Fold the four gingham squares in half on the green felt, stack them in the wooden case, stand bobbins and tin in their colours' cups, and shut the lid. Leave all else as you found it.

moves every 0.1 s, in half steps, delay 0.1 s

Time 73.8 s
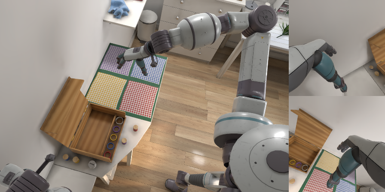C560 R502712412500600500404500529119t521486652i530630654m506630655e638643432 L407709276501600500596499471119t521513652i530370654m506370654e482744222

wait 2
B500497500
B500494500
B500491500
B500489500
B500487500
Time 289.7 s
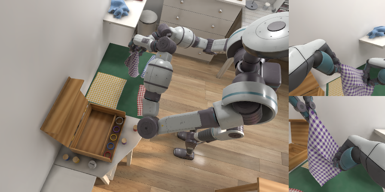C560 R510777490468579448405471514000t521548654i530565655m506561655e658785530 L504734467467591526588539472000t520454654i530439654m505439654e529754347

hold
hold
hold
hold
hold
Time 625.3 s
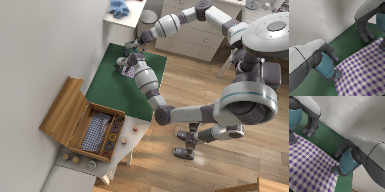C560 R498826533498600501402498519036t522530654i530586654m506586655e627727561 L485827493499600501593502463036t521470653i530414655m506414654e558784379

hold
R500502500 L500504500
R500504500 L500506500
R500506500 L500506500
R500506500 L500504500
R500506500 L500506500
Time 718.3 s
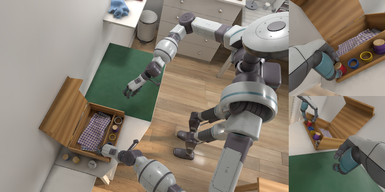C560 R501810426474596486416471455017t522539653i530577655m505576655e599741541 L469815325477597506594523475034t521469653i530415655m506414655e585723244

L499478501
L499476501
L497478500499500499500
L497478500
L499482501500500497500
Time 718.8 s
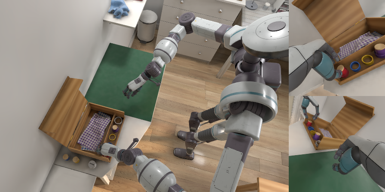C560 R501810426474596486416471455017t522539653i530577655m505576655e599741541 L468810325478597505594523475034t521470653i530415655m506414655e584720244

L499484501
L499488501
L499490499
L499494499499500499500
hold
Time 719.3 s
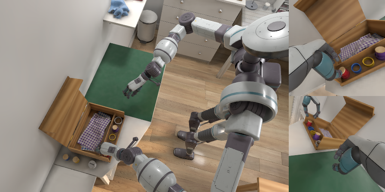C560 R501810426474596486416471455017t522539653i530577655m505576655e599741541 L468807325479598505594522475034t521470653i530415655m506414655e584718243

hold
hold
L500494500t500504500i500496500m500496500
L500488500t500507500i500493500m500493500
L499476499t500510500i500490500m500490500
L496470496500500497500t500511500i500489500m500489500
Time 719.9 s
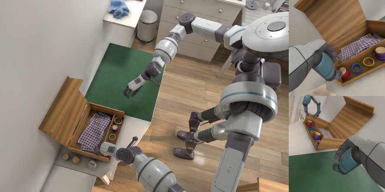C560 R501810426474596486416471455017t522539653i530577655m505576655e599741541 L468805325479598505595521475044t521474653i530410655m506409655e584717243

L491468492t500510500i500491500m500491500
L487474488500500497500t500506500
L480482478499500496500
L468484470500500494500
L463488464500500494500
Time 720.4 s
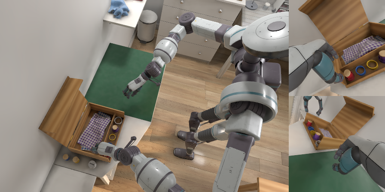C560 R501810426474596486416471455017t522539653i530577655m505576655e599741541 L465799321482598504595518475065t521485653i530400655m506399655e584714243

L461494463500502494500
L463500464497502494500
L463506467497500494500
L467514471
L467518474499500496500
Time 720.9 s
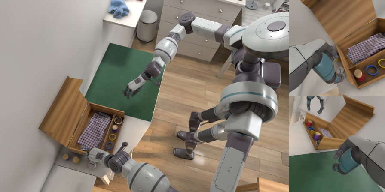C560 R501810426474596486416471455017t522539653i530577655m505576655e599741541 L455798312488599504596513475065t521485653i530400655m506399655e580717245

L473520479
L477516483
L484514488499498499500
L489510492
hold
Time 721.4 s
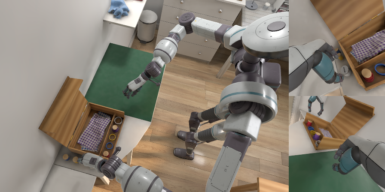C560 R501810426474596486416471455017t522539653i530577655m505576655e599741541 L450803308490599503596510475065t521485653i530400655m506399655e577721247

hold
hold
L500504500
L499508501
L496514504
L494518506
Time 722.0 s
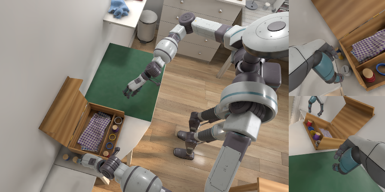C560 R501810426474596486416471455017t522539653i530577655m505576655e599741541 L449804307490599503596510475065t521485653i530400655m506399655e577722248

L493524507500500503500
L493528507
L494532506500502503500e493512507
L494532506
L496532504500500503500
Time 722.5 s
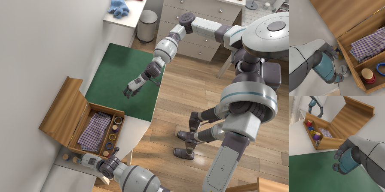C560 R501810426474596486416471455017t522539653i530577655m505576655e599741541 L448811309489599503596512474065t521485653i530400655m506399655e575726250

L499534504
L500536500
L500536500
L499530501
L500526503
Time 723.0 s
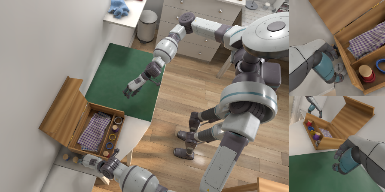C560 R501810426474596486416471455017t522539653i530577655m505576655e599741541 L447819309488599503596513475065t521485653i530400655m506399655e575731252

L500518500
L500512500
L500506500
hold
L500500500
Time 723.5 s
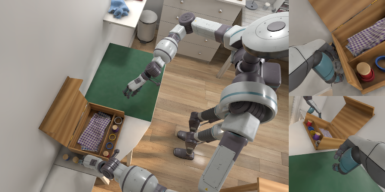C560 R501810426474596486416471455017t522539653i530577655m505576655e599741541 L447823310488599503596513475065t521485653i530400655m506399655e574733253

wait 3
Lt500496500i499502500m500502500
Lt500493500i499505500m500506500
Lt500490500i500509500m500509500
Lt500489500i500511500m500511500
Lt500490500i500511500m500511500
